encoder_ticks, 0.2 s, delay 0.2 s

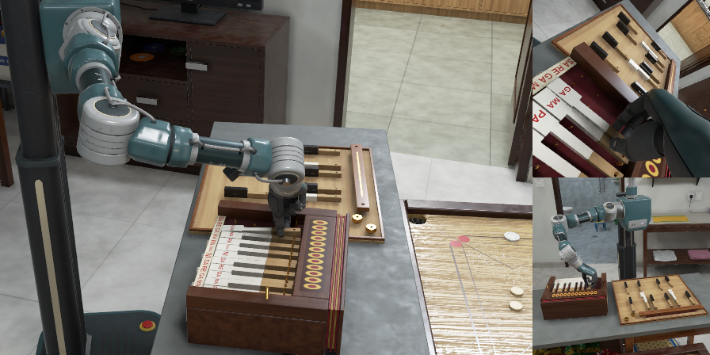R joints 55 83 -69 88 120 -69 -89, 439 -409 121, 5 -7 -100, 14 99 -6, 7, tips 15 36 126, 21 60 126, 2 57 125, -10 41 66, -21 39 60. Torso joints 728. Base. Camera 229 -1686 960, 12 86 -49, 99 -12 2
2676,2990,1268,3044,3418,1261,1033,7,15,36,126,21,60,126,2,57,125,-10,41,66,-21,39,60,728,0,0,2048

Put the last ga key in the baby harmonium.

2680,2990,1271,3046,3417,1257,1037,12,15,33,126,21,62,126,2,60,125,-10,41,66,-21,40,59,728,0,0,2048
